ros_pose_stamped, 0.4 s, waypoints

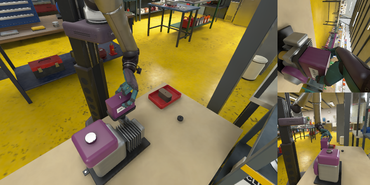R 337 -269 251, -30 -75 -59, 93 -37 0, 54, tips 16 12 124, 24 80 126, 6 80 126, -10 43 56, -22 42 51. Base. Camera 589 -617 674, -32 67 -67, 90 44 1
pose: {position: {x: 0.3370, y: -0.2692, z: 0.2509}, orientation: {x: 0.739, y: 0.501, z: -0.374, w: 0.252}}
gripper: {position: 0.0535}
thumb: {thumb_x: 0.0160, thumb_y: 0.0116, thumb_z: 0.1244}
index: {index_x: 0.0237, index_y: 0.0803, index_z: 0.1255}
middle: {middle_x: 0.0057, middle_y: 0.0800, middle_z: 0.1256}
ring: {ring_x: -0.0105, ring_y: 0.0426, ring_z: 0.0556}
little: {little_x: -0.0220, little_y: 0.0419, little_z: 0.0509}
base: {forward: 0.0000, left: 0.0000, turn_left: 0.000}

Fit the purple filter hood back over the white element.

pose: {position: {x: 0.3420, y: -0.2699, z: 0.2506}, orientation: {x: 0.742, y: 0.498, z: -0.367, w: 0.259}}
gripper: {position: 0.0390}
thumb: {thumb_x: 0.0173, thumb_y: 0.0345, thumb_z: 0.1212}
index: {index_x: 0.0226, index_y: 0.0682, index_z: 0.1242}
middle: {middle_x: 0.0060, middle_y: 0.0687, middle_z: 0.1233}
ring: {ring_x: -0.0107, ring_y: 0.0428, ring_z: 0.0553}
little: {little_x: -0.0216, little_y: 0.0418, little_z: 0.0509}
